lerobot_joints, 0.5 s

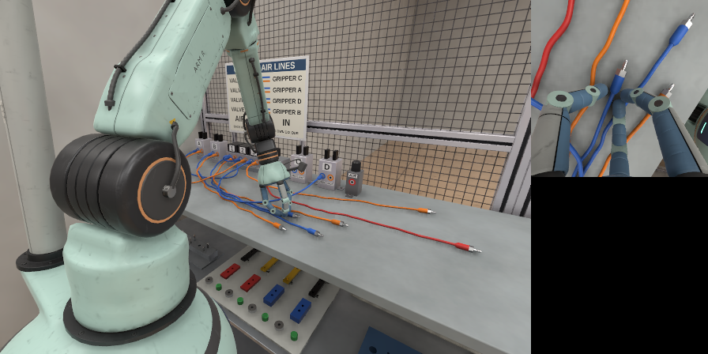R joints -17 29 115 149 -42 42, 399 46 17, -4 -34 -94, -100 -1 4, 15, tips 0 -26 147, 8 5 147, -9 4 147. Torso joints 286. Base. Camera -149 -323 366, 74 58 -34, 61 -79 -2
{"j1.pos": -17.0, "j2.pos": 28.6, "j3.pos": 115.1, "j4.pos": 148.8, "j5.pos": -42.3, "j6.pos": 42.0, "grip.pos": 10, "thumb_x.pos": 0.0, "thumb_y.pos": -26.2, "thumb_z.pos": 146.7, "index_x.pos": 8.5, "index_y.pos": 5.3, "index_z.pos": 147.1, "middle_x.pos": -8.7, "middle_y.pos": 4.4, "middle_z.pos": 146.6, "t1.pos": 286.3, "forward.pos": 0.0, "left.pos": 0.0, "turn_left.pos": 0.0}

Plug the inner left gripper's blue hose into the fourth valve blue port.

{"j1.pos": -18.7, "j2.pos": 29.5, "j3.pos": 115.0, "j4.pos": 148.8, "j5.pos": -42.1, "j6.pos": 43.9, "grip.pos": 12, "thumb_x.pos": 0.0, "thumb_y.pos": -27.5, "thumb_z.pos": 147.0, "index_x.pos": 8.5, "index_y.pos": 5.4, "index_z.pos": 147.1, "middle_x.pos": -10.8, "middle_y.pos": 6.5, "middle_z.pos": 147.7, "t1.pos": 286.2, "forward.pos": 0.0, "left.pos": 0.0, "turn_left.pos": 0.0}
